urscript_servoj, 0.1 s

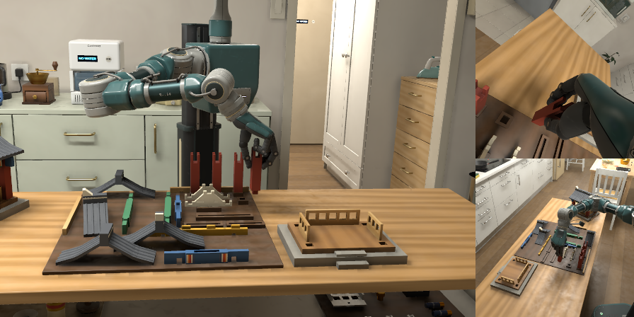R joints 71 61 -67 109 96 -65 -22, 500 -144 134, -1 -1 -100, 41 91 -1, 19, tips 15 30 125, 24 64 126, 7 65 125, -10 42 56, -22 41 52. Torso joints 638. Base. Camera 1577 -860 480, -82 51 -25, 52 86 3
servoj([1.2348, 1.0595, -1.1692, 1.8994, 1.6786, -1.1321, -0.3865])
rq_move(204)
set_thumb([0.015, 0.030, 0.125])
set_index([0.024, 0.064, 0.126])
set_middle([0.007, 0.065, 0.125])
set_ring([-0.010, 0.042, 0.056])
set_little([-0.022, 0.041, 0.052])
set_torso([0.638])
set_base([0.000, 0.000, 0.0000])

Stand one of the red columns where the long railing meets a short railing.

servoj([1.2342, 1.0591, -1.1697, 1.9001, 1.6754, -1.1301, -0.3849])
rq_move(244)
set_thumb([0.017, 0.046, 0.120])
set_index([0.023, 0.055, 0.123])
set_middle([0.006, 0.059, 0.122])
set_ring([-0.010, 0.042, 0.057])
set_little([-0.021, 0.041, 0.051])
